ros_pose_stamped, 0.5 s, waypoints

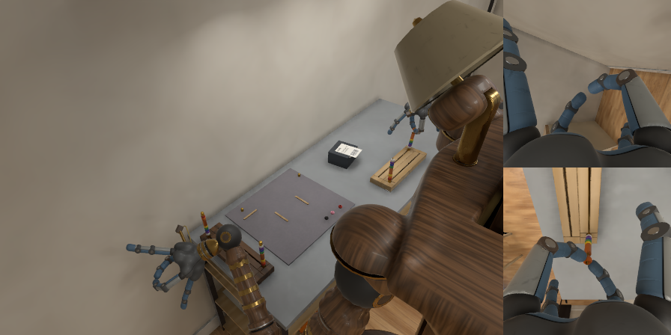R 461 -865 995, 0 0 -100, 69 -72 0, 12, tips 0 -15 162, 116 0 177, 0 16 161, -116 0 177. L 646 508 1066, 43 83 -36, 79 -54 -28, 12, tips 0 16 163, 144 0 159, 0 -16 163, -143 0 160. Base. Camera -98 653 2023, 60 -49 -63, -69 -72 -10
right_pose: {position: {x: 0.4609, y: -0.8649, z: 0.9953}, orientation: {x: -0.928, y: -0.374, z: 0.001, w: 0.001}}
right_gripper: {position: 0.0120}
right_thumb: {thumb_x: 0.0000, thumb_y: -0.0152, thumb_z: 0.1617}
right_index: {index_x: 0.1164, index_y: 0.0003, index_z: 0.1769}
right_middle: {middle_x: 0.0003, middle_y: 0.0164, middle_z: 0.1614}
right_ring: {ring_x: -0.1164, ring_y: 0.0000, ring_z: 0.1771}
left_pose: {position: {x: 0.6458, y: 0.5083, z: 1.0660}, orientation: {x: -0.763, y: -0.315, z: -0.432, w: 0.364}}
left_gripper: {position: 0.0120}
left_thumb: {thumb_x: 0.0000, thumb_y: 0.0160, thumb_z: 0.1626}
left_index: {index_x: 0.1440, index_y: 0.0002, index_z: 0.1595}
left_middle: {middle_x: 0.0002, middle_y: -0.0156, middle_z: 0.1626}
left_ring: {ring_x: -0.1431, ring_y: 0.0000, ring_z: 0.1602}
base: {forward: 0.0000, left: 0.0000, turn_left: 0.000}

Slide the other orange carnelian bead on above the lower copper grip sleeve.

right_pose: {position: {x: 0.4610, y: -0.8653, z: 0.9822}, orientation: {x: -0.928, y: -0.373, z: 0.001, w: 0.001}}
right_gripper: {position: 0.0000}
right_thumb: {thumb_x: 0.0000, thumb_y: -0.0118, thumb_z: 0.1597}
right_index: {index_x: 0.1159, index_y: 0.0003, index_z: 0.1769}
right_middle: {middle_x: 0.0002, middle_y: 0.0105, middle_z: 0.1576}
right_ring: {ring_x: -0.1158, ring_y: 0.0000, ring_z: 0.1771}
left_pose: {position: {x: 0.6456, y: 0.5083, z: 1.0661}, orientation: {x: -0.763, y: -0.315, z: -0.432, w: 0.364}}
left_thumb: {thumb_x: 0.0000, thumb_y: 0.0161, thumb_z: 0.1626}
left_index: {index_x: 0.1463, index_y: 0.0002, index_z: 0.1573}
left_middle: {middle_x: 0.0002, middle_y: -0.0153, middle_z: 0.1620}
left_ring: {ring_x: -0.1469, ring_y: 0.0000, ring_z: 0.1565}
